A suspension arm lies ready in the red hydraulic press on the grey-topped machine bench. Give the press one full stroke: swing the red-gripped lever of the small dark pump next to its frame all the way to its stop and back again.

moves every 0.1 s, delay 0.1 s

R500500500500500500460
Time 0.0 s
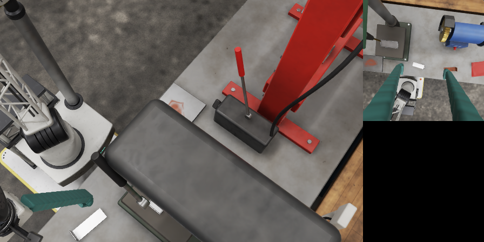C568 R419742272500600500438500422190e360667382

R501499505500498500460
R502497512500495500460
R504494521499492499500
R507492529499489499460
R509489539499487498460
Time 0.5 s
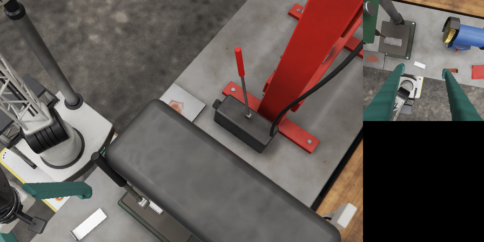C568 R420740278500600499445499416178e358668386

R512489546500486498460
R513488552500486498460
R516489552500486498460
R517490550500486498460
R517491545500487497460
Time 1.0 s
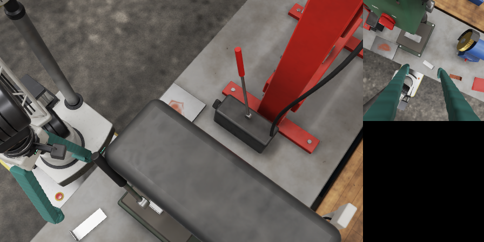C568 R427734304502600495468496405133e345669399

R517492542501488497460
R517493540502489497460
R518495538502489498465
R518495537501490498500
R519495535501490498500
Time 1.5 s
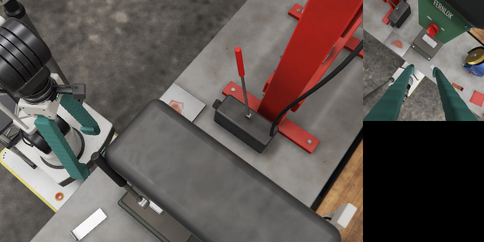C568 R436731325504600493489494401088e333671400

R519495533502490498500
R521496532502490498500
R522496532501490498500
R523496531501490498500
R525496531501490498500
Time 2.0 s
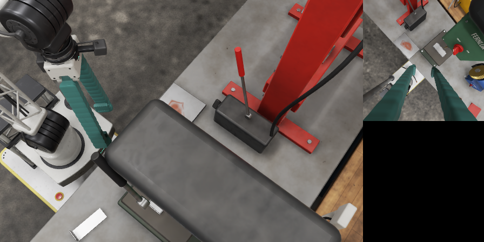C568 R447728343507599491507491401076e327671393

R528496531501490499500
R531496531501489499500
R536496531501488499500
R540495532500487499500
R546495530500486499500
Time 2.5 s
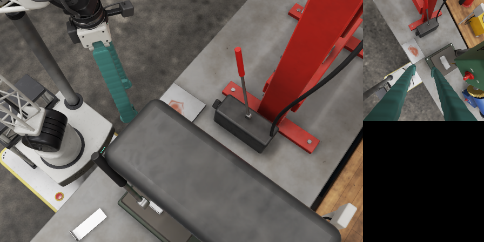C568 R463726359509599490527488404076e333670384

R549494527500486499500
R552495521500486499500
R553495518499486499500
R553495515499486498500
R554496515498486498500
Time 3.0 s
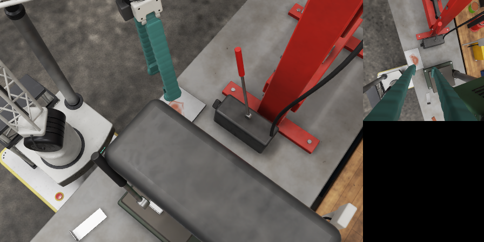C568 R489723371512599488550484415076e355668380

R554496513498486499500
R555497514498486499500
R554498514497486499500
R552498515497487499500
R547500516497489498500
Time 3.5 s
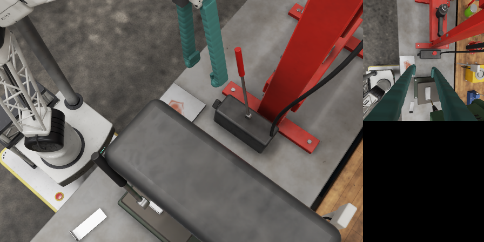C568 R518721379515598487570480431076e382669382

R540501516498492498500
R532500516499495498500
R527501514499498498500
R518501511
R512501508500500498500
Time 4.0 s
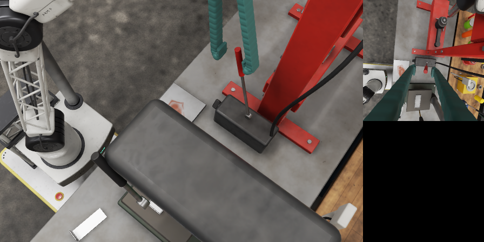C568 R536721387517597485576477440076e402672386

R506500504
hold
R500500500
hold
hold
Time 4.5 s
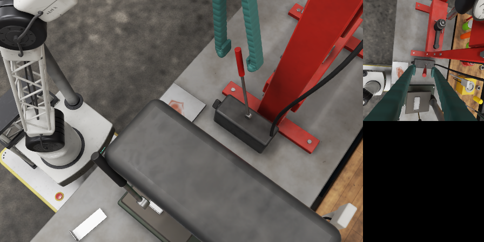C568 R539721389519597485576476440076e404673387

R496498498
R491497498
R486499503
R483504511
R479507516
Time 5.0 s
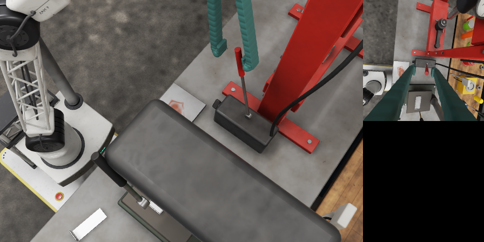C568 R535721389519597485576476440076e400672386

R475510520
R470514524
R467518526
R466522526
R467525525
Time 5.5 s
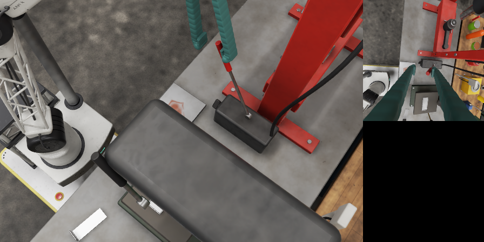C568 R521728401520597484576474440077e385669386

R468528524
R470530524
R472533522
R474535521
R477534518
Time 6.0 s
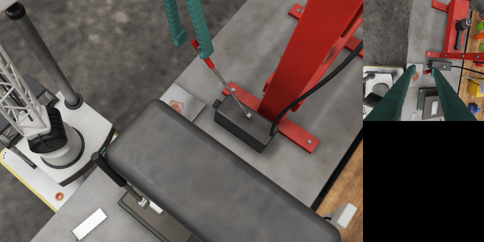C568 R506744412521596483575473440077e368668383

R481532515
R484528512
R487524510
R490519507
R492516506
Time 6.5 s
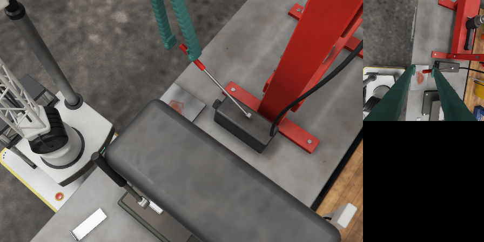C568 R499756418522596483575472440079e361667380

R493516505
hold
R493515505
R493515505504500506505
R494514505
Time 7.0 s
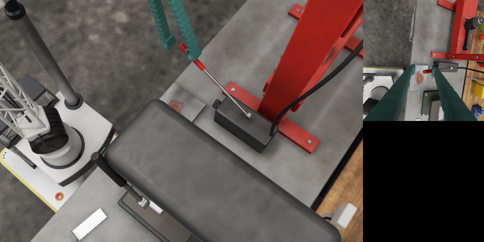C568 R499757418524595482575470441081e359667379

R496509503
R498502501
R503492498
R509482493
R516472488
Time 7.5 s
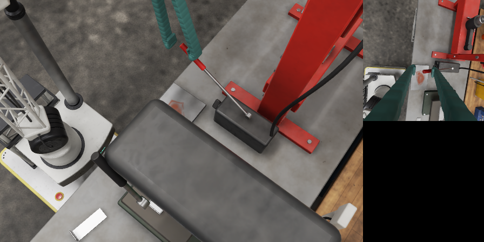C568 R500753417520597485576475440077e362668381

R520468485
R524468482
R527469479
R528472478
R529474477
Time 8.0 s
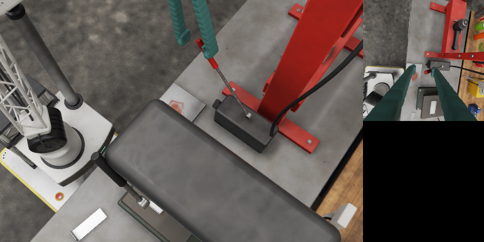C568 R512735408519597486576476440077e372668384

R531477476
R532479476
R530484477
R527488479
R523491482
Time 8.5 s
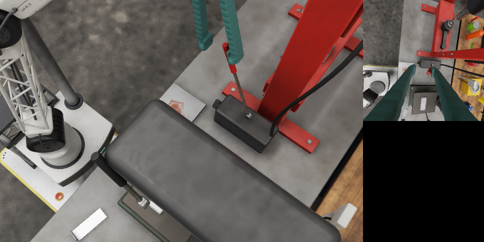C568 R528724395519597486576477439077e390670386

R520493485
R515495488
R510497492499500500510
R505498495
R502500498
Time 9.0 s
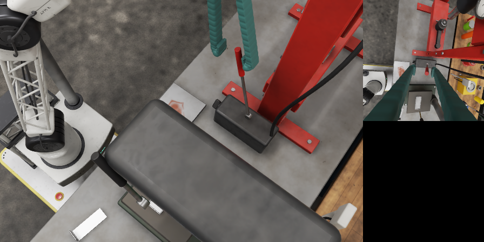C568 R536721389518597486576477440076e400672386

hold
hold
R500500500500500500497
hold
hold
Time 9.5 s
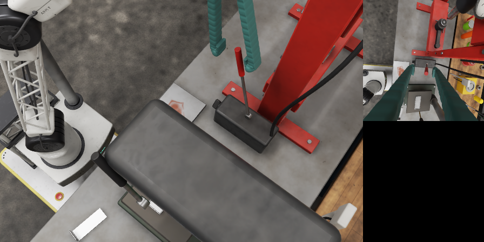C568 R536721389519597485576476440086e401672386

hold
hold
R497493498500500500540
R495485496500500500540
R491476494500500500540
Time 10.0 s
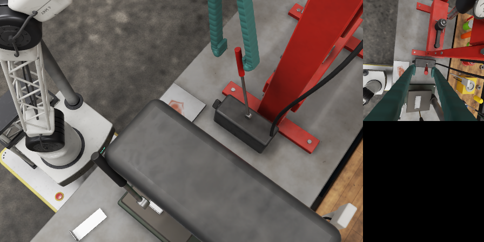C568 R535719388519597485576476440076e401672386

R488472494500500500540
R485469494500500500540
R484469496499500500540
R483470497499500500540
R482471499499500501540
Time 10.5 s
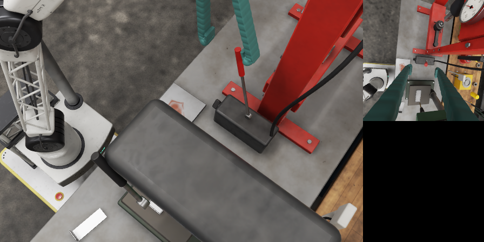C568 R528703386520597485576475440116e401672386

R483475499500500501540
R486481500500500501540
R488486499500500501540
R492490501500500501540
R496495500500501501534
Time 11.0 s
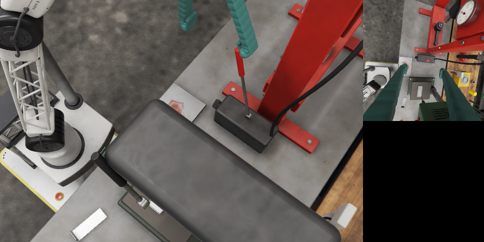C568 R521692385520597485576476440161e402672386

hold
hold
hold
hold
hold
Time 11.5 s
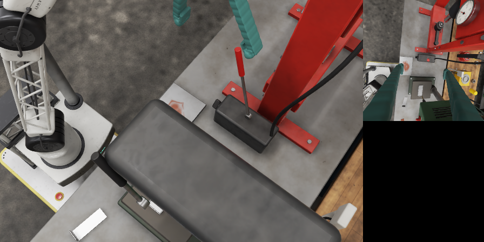C568 R520692385519597485576476439190e403673386

hold
hold
hold
hold
hold
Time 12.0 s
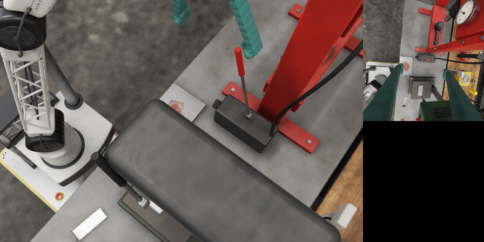C568 R520692385519597485576476439190e404673386

hold
hold
hold
hold
hold
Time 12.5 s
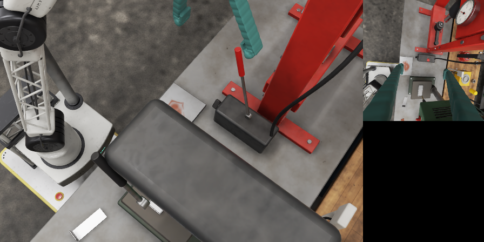C568 R520692385519597485576476439190e404673386

done
